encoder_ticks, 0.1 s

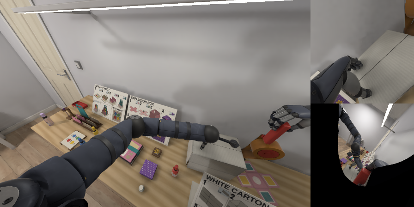R joints 77 56 -59 51 128 -109 -80, 526 -399 1216, -12 31 -94, 3 95 31, 18, tips 13 28 124, 18 61 125, 2 60 125, -12 54 122, -27 57 109. L joints 68 -4 -90 77 33 -75 75, 536 -161 1007, 0 0 -100, -98 21 0, 75, tips 14 -2 124, 21 -93 125, 4 -90 124, -12 -95 121, -28 -95 107. Torso joints 845. Base. Camera 131 22 1568, 75 21 -63, 27 -96 0
2926,2687,1381,2624,3508,813,1134,18,13,28,124,18,61,125,2,60,125,-12,54,122,-27,57,109,2825,1998,1030,2921,2421,1190,2904,75,14,-2,124,21,-93,125,4,-90,124,-12,-95,121,-28,-95,107,845,0,0,2048

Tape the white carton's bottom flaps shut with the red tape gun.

2923,2680,1386,2615,3521,810,1131,3,16,66,109,20,39,116,4,53,121,-12,54,122,-27,57,109,2818,1999,1023,2916,2415,1198,2907,78,15,-1,124,21,-94,125,4,-94,125,-12,-95,121,-28,-96,107,844,0,0,2048
